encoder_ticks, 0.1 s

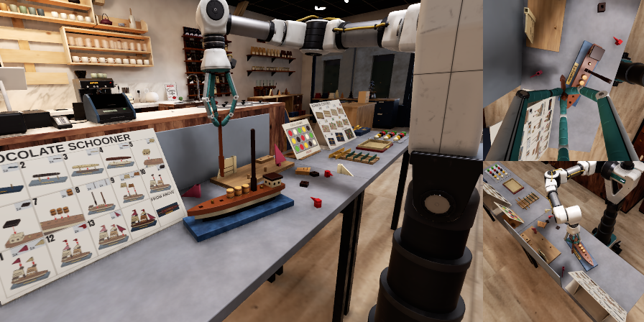R joints 96 16 -85 78 -87 97 83, 543 46 280, 0 0 -100, -93 36 0, 5, tips 0 -8 199, 8 5 199, -8 5 199. Torso joints 383. Base. Camera -14 535 386, 66 -69 -30, -73 -68 -3
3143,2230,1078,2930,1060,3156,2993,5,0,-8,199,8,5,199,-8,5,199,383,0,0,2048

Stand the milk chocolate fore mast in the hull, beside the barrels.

3147,2167,1081,2911,1063,3155,2980,0,0,0,195,-6,-1,193,6,-2,194,383,0,0,2048
